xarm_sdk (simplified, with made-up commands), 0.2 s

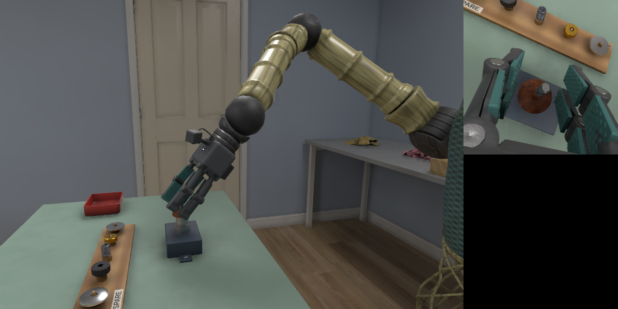R 873 -133 98, 65 7 -75, 11 -99 1, 47. Camera 931 462 313, -28 -94 -19, -96 28 0
arm.set_servo_cartesian([872.8, -132.5, 98.5, 179.4, -41.0, 6.9])
arm.set_gripper_position(360)

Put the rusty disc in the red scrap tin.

arm.set_servo_cartesian([873.0, -132.9, 98.2, 179.4, -41.0, 6.9])
arm.set_gripper_position(246)
